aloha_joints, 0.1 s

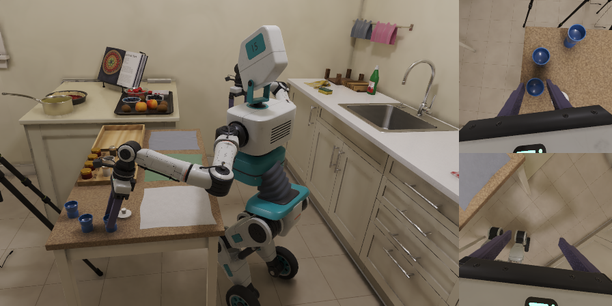R joints 99 56 -65 116 -70 116 -114, 363 -250 140, 0 0 -100, 0 -100 0, 128. L joints 95 129 -79 100 -101 88 31, 153 731 48, 16 30 -94, 88 -47 0, 59. Torso joints 202. Base. Camera -699 1171 744, 56 -71 -44, -77 -63 4
[1.662, 2.255, -1.382, 1.745, -1.764, 1.541, 0.547, 0.46, 1.720, 0.972, -1.141, 2.025, -1.225, 2.019, -1.989, 1.00, 0.202, 0.000, 0.000, 0.000]

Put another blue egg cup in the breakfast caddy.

[1.677, 2.259, -1.411, 1.750, -1.775, 1.525, 0.548, 0.46, 1.713, 0.976, -1.147, 2.033, -1.232, 2.010, -1.991, 1.00, 0.206, 0.000, 0.000, 0.000]
